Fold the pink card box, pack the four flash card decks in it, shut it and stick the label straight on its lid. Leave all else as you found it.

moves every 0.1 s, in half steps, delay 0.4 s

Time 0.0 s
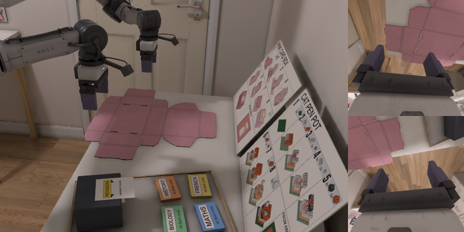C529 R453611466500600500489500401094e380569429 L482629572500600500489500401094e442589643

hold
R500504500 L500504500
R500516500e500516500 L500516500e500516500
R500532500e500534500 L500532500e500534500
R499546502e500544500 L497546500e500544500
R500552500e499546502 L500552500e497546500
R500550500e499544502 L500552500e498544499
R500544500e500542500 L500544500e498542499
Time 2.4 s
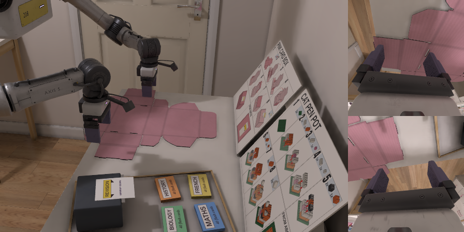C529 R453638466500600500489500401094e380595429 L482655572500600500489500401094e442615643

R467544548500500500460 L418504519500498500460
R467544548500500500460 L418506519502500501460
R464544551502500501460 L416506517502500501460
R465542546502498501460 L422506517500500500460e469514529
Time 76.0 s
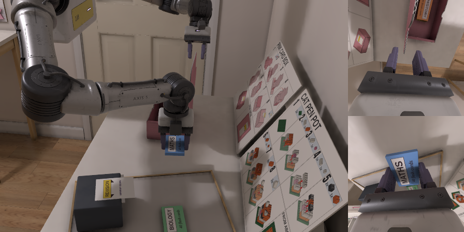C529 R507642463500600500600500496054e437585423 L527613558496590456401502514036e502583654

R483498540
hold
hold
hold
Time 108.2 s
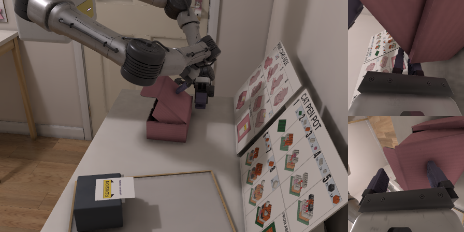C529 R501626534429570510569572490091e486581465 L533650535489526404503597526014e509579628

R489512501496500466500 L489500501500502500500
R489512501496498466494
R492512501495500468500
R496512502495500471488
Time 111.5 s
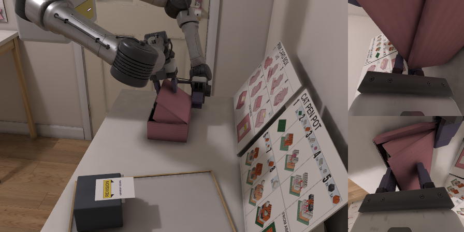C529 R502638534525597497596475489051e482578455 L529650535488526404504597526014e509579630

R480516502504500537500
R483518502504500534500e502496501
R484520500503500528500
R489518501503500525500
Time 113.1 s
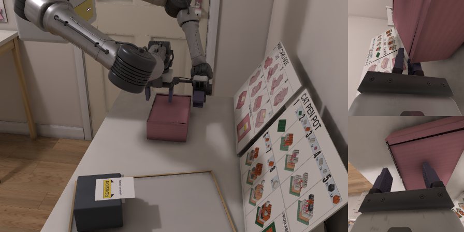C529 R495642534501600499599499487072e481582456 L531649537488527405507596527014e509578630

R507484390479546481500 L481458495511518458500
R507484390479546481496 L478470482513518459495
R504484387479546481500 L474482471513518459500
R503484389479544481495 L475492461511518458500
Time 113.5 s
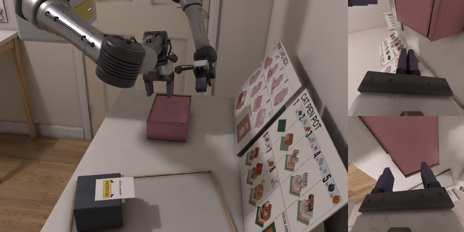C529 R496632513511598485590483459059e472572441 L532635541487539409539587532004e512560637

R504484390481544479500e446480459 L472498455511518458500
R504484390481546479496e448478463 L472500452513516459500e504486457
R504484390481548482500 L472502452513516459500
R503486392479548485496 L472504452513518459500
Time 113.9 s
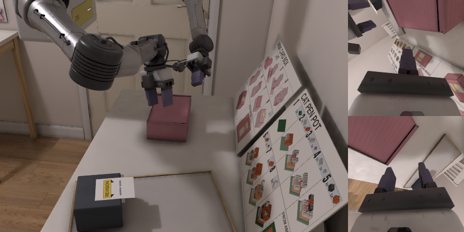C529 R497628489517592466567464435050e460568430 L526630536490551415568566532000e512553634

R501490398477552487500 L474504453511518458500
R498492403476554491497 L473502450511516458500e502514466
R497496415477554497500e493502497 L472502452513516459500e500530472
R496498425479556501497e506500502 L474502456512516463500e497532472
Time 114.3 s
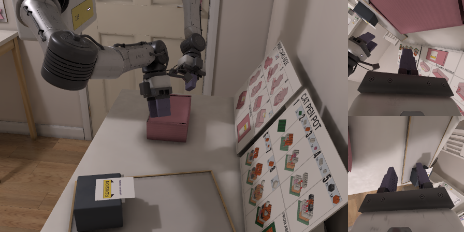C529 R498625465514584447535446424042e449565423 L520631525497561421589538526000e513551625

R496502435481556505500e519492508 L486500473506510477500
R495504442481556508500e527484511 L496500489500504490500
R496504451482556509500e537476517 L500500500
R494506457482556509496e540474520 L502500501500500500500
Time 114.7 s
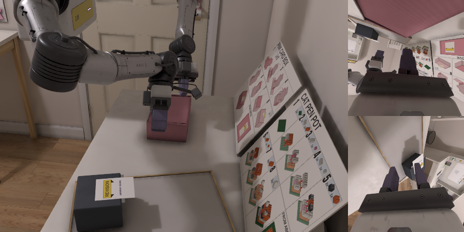C529 R498624447495575434505434425036e446565421 L515631516506567426598511518000e513554619

R496508458483556512500e547474525
R494508459483556512500e547476528
R496506461484556510500e535496523
R497506462484556510496e532508524
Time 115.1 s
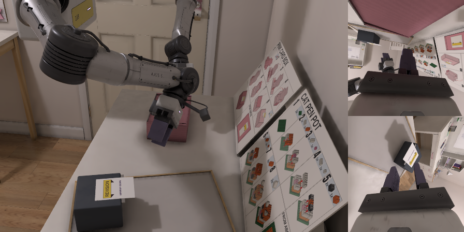C529 R496625434458562434477422441032e454560425 L514631514509567427599503515000e513557617

R496508463484556513500e537506530
R496508463484556513500e545506537
R497508462483556512500e546512542
R499508466484550510500e549520547
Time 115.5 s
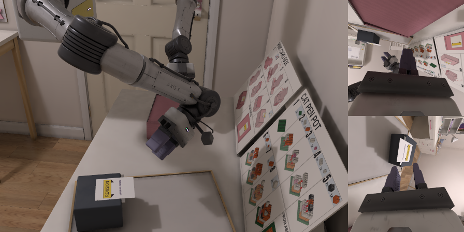C529 R496626426431552449465415461028e461558429 L514631514509567427599503515000e513556617

R501504480491532505500e535516533
R502500494497510500497e514506511
hold
hold
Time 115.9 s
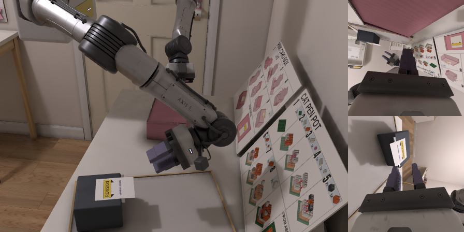C529 R495628418411539478463408488028e470560437 L514631514509567427599503515000e513557617

hold
hold
hold
R484540497499500507500
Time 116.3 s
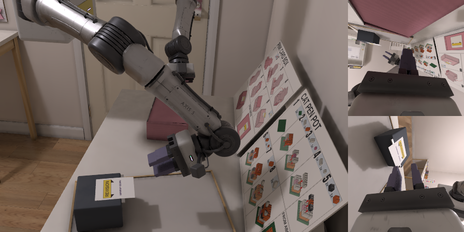C529 R495628416408537485463407494025e474562441 L514631514509567427599503515000e513556617

R466578498497500516500
R448578497496500517500
R443552495497500513500
R450526488e470514473
R464508491e466502465
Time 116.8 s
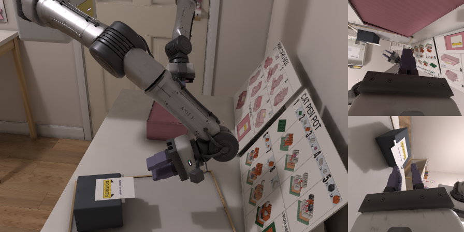C529 R493634416407534485467406494025e474565442 L514631513509567426599503515000e513557617

R481502498500500500500
R494500501
hold
R500500500500500500493
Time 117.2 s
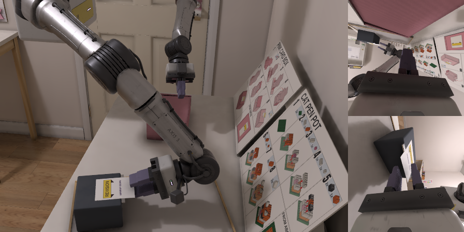C529 R482644415405526484474403496025e471575441 L514631513509567426599503515000e513556617

hold
R500500500
hold
hold
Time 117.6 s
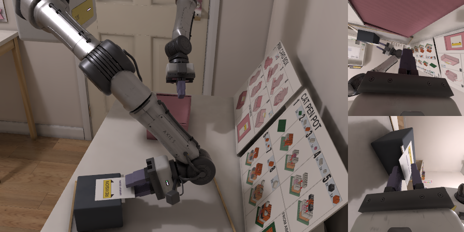C529 R480644414405526484474403496025e468575438 L514631514509567427599503515000e513557617

R500500500500500500493
hold
R500500500500500500496
hold
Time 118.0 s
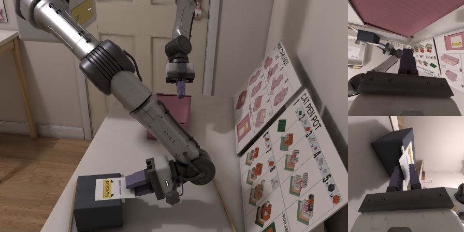C529 R480644414405526484474403496018e468575438 L514631514509567427599503515000e513557617

R500500500500500500497
hold
hold
hold
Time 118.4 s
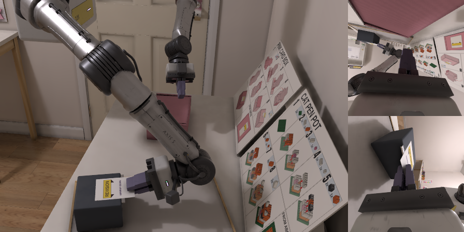C529 R480644414405526484474403496004e468575438 L514631514509567427599503515000e513557617

hold
R509494502
R517476504e512474502
R532452505501498496500e522452508
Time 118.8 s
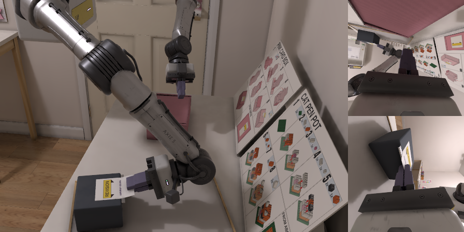C529 R480643414404524484476403496000e468574438 L514631513509567426599503515000e513557617

R536442506501492496500e522440508
R525452507503474497500e513438500 L500500500
R511470512503456497500e499440492
R504484514504446495500e490452484
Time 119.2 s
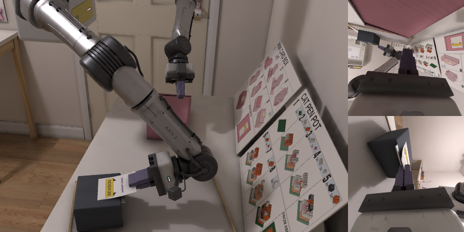C529 R484638415405526484475403496000e471569439 L514631514509567427599503515000e513556617

R504490514504444495500e485462483
R504492514504444495500e485466483
R503492515505444497500e486472486
R503494518505444497500e480474484
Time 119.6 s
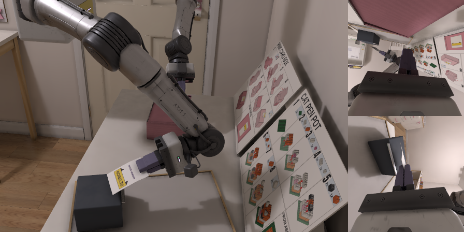C529 R487630417412528462474404488000e472559438 L514631514509567427599503515000e513557617

R505496522504446495500e481484485
R505494529503446497500e481490485
R505494535503444497500e484490487
R507498539501444498500e489496491
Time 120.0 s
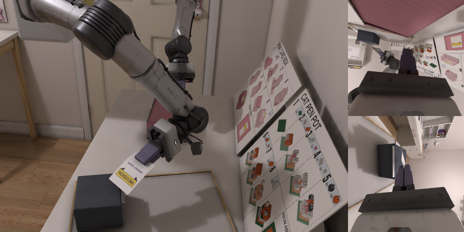C529 R488628421440533427480406473000e468550434 L514631514509567426599503515000e513556617

R508500545501444498500e492502494
R507500552501444498500e494508495
R506498559501444498500e498510499
R505500563498444499500e503520503
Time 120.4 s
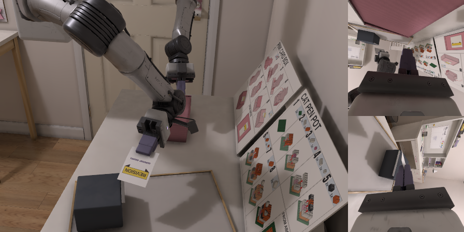C529 R489627427471536411489407466000e465548432 L514631514509567427599503515000e513556617

R507502568498444499500e508522506
R506504572498444499500e508526506 Le500504500
R506504575497444500500e508530506
R505504576497444500500e505532504
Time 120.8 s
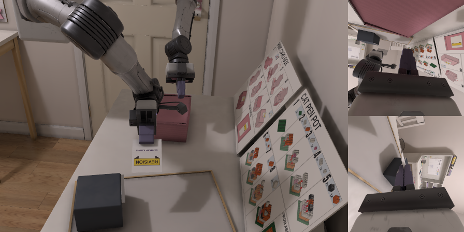C529 R491627441516536408506407464000e464551431 L514631514509567427599503515000e513556617

R505504579498442499500e505532507
R506506582498444499500e505534507
R506508585498444499500e508532509
R507508590498442499500e507532511
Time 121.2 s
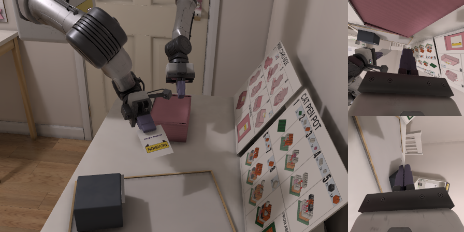C529 R492628457553535422520406471000e466557432 L514631514509567427599503515000e513557617

R507510593498442499500e507532511
R506514597501444498500e502538510
R508516604501448498500e500548510
R510518608498458499500e505560519
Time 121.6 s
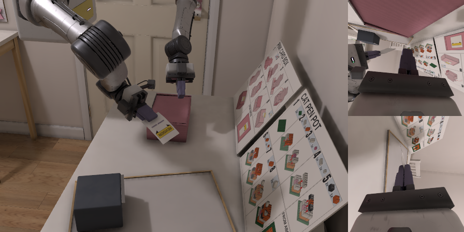C529 R493629473577534447528406481000e467562434 L514631514509567427599503515000e513557617

R513520611498470499500e509574533
R517522612500482500500e511588547
R518520602e508590553
R512514561e504558537
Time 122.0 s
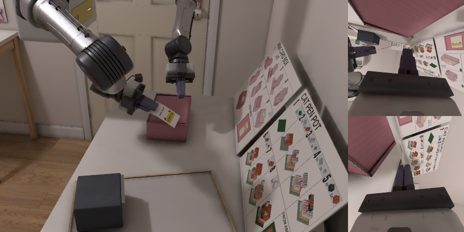C529 R494632495592533481532406493000e468571436 L514631514509567427599503515000e513557617

R505506519
hold
hold
hold
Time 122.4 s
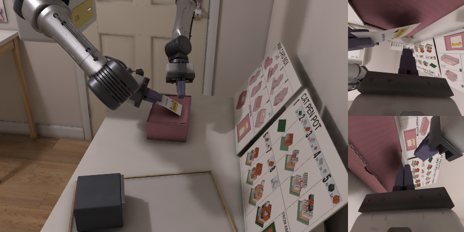C529 R497636518594533491533406497000e470591448 L514631514509567427599503515000e513557617

hold
R498514499e485516496 L497520500500500497500
R497528500500500503500e472530493 L497542500501498496500e494564513
R497532500501500506500e472530493 L493554502501498496500e491576514
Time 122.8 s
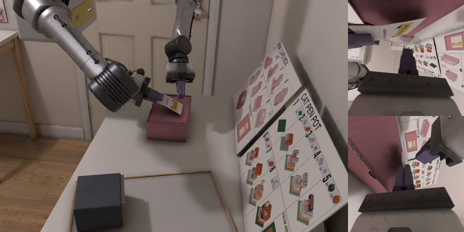C529 R498636518594533491533406497000e470591448 L514631514509567427599503515000e513557617

R500526500501500506500e481520495 L496550502500498497500e490564510
R503514500 L502534501500498497500
L500518500
L500514500500500497500e494528508
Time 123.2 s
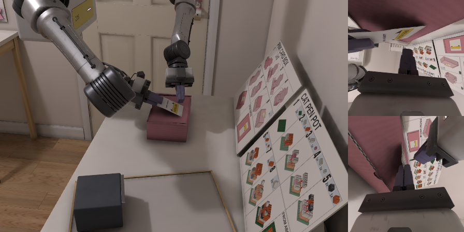C529 R497641518593535491535406497000e466596447 L513638514511567427599501515000e512567619

R500500500500500500513 L500514500499500494500
L500514503
hold
hold
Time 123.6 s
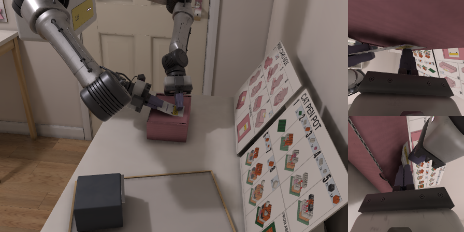C529 R498642518593536491536407497000e464597446 L513643514512567427599499516000e510574620

L496514502
hold
R494500501
R480500502e483516496
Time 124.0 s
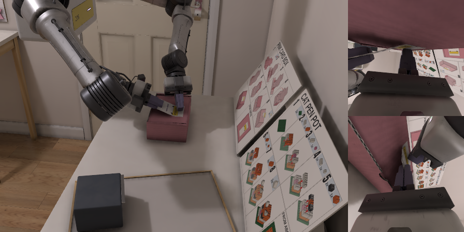C529 R498642518593536491536407497008e464597446 L514643514514566426599497516000e510576621

R465500502e468528492
R454500493e466522485
R459500477e457510470
R477496443e437486441
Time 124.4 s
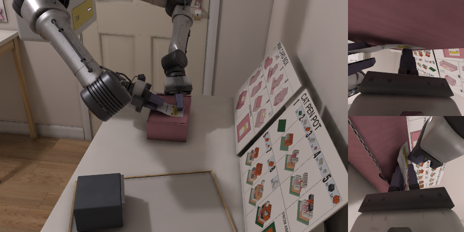C529 R497642518593536491535407497013e463599446 L514643514514566426599497516000e510577621

R488496410500500500503e426454420
R497494392e427432418
R504494393500500497510e431426426
R515492396501500496500e432426437
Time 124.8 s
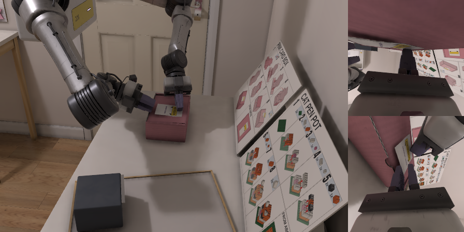C529 R489642512593536491536407497013e453600439 L514643514514566426599497516000e510577621

R523490398499500494515e435428447
R528488399499500494500e436436458
R526490405499500494500e441446468
R514494442
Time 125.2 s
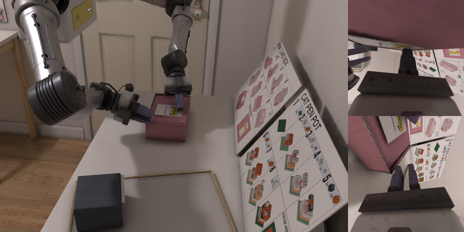C529 R490641492593535491534406497019e441589426 L514643514514566426599497516000e510577621

R504498483
R500500503
hold
hold
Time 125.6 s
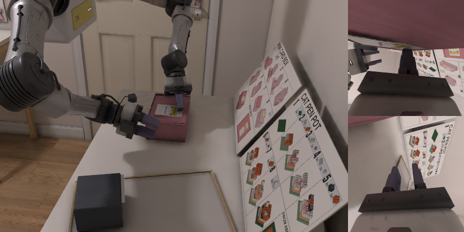C529 R496638470595531491531405497030e426574416 L513643513514566426599497516000e510577621

hold
R497502503
R495502503
hold
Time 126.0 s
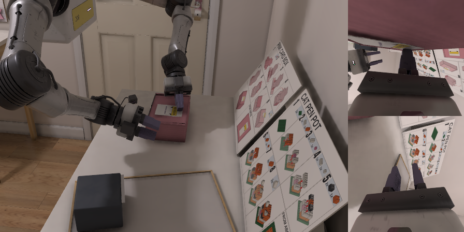C529 R496638470595531491531405497030e426574416 L514643514514566426599497516000e510577621

hold
hold
L497500503
L493490502
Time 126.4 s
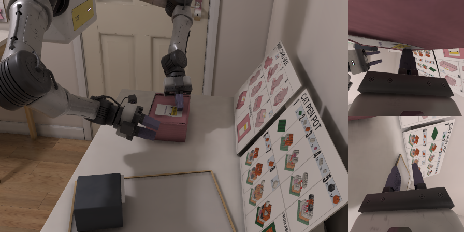C529 R496638471595531491531405497030e426574416 L514643514514566426599497516000e510577621

L470486502501500506500
L448490504501502511500
L456504503501502506500
L480516502499500494500
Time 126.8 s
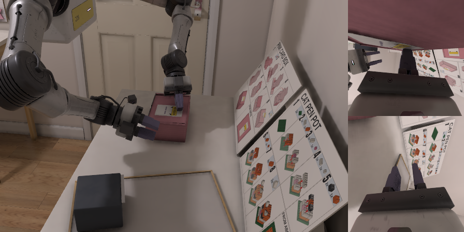C529 R495639471595531491531405497030e426574416 L513643514514567427599497516000e510576621

L494520501
L497516500499500494500e494516501
L500514500
L499512502
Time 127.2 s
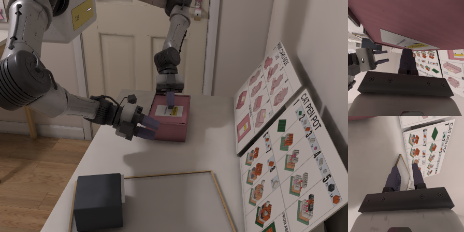C529 R495638471595531491531405497030e426574416 L505643515512567427599500516000e509580623

R499502502 L497502503
L495490503502500501500
L475482503502500507500
L453486503501500511500
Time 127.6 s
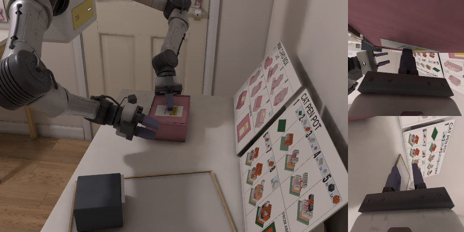C529 R496638471595531491531405497030e426574416 L505644514514566426599497516000e508582623

L461504504499500504500e495516503
L480518502498500496500e490526502
L496520499499500492500e489530504
L500520500e488532506
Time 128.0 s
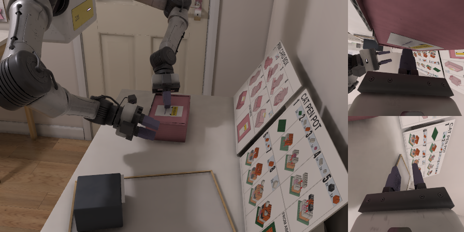C529 R496638471595531491531405497030e426574416 L501641515511567427599500516000e509580624

L500512500500500497500
L499508504
L501484506503500505500
L504458511503500513510
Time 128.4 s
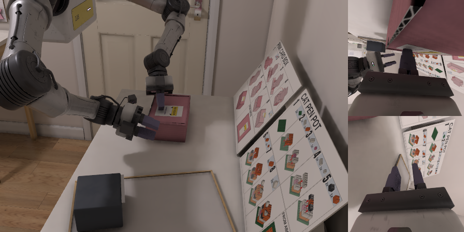C529 R496638471595531491531405497030e426574416 L497644515513566426599498516000e506587625

L509444540e518438538
L511450576502500504520
L509458597
L509460600499500502530e490452598
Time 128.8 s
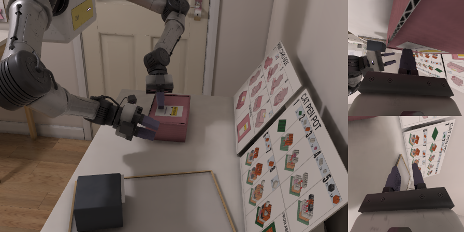C529 R495639471595531491531405497030e426574416 L497641516512567427599500516000e507586626

L510462598e485446598
L511464591
L505478558
hold
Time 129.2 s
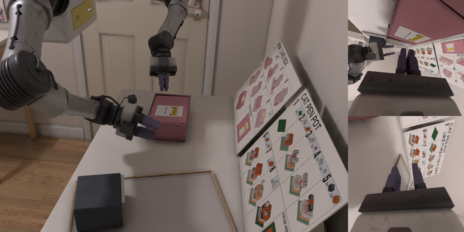C529 R495639471595531491531405497030e426574416 L499630535510568427599503516014e508571645

L501500498
hold
hold
hold
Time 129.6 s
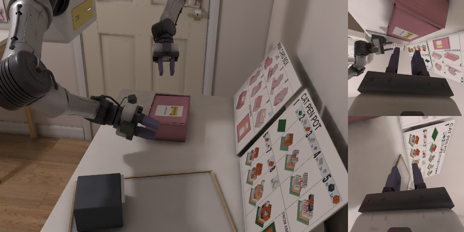C529 R495639471595531491531405497030e426574416 L500625548510567427599503516030e505564657

hold
hold
hold
hold
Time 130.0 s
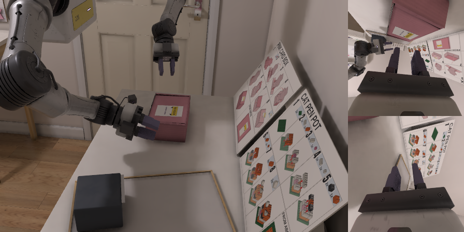C529 R496639471595531491531405497030e426574416 L501625548510567427599503516030e505564657

hold
hold
hold
hold
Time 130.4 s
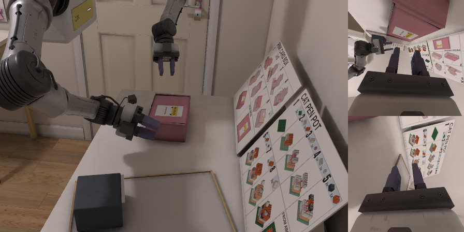C529 R496639471595531491531405497030e426574416 L501625548510567427599503516030e505564657

hold
hold
hold
hold
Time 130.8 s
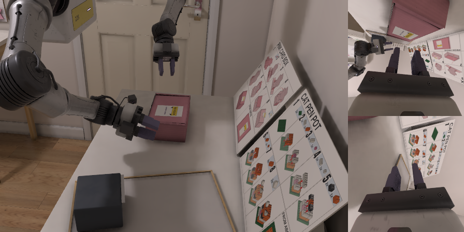C529 R496639471595531491531405497030e426574416 L501625548510567427599503516030e505564657

done
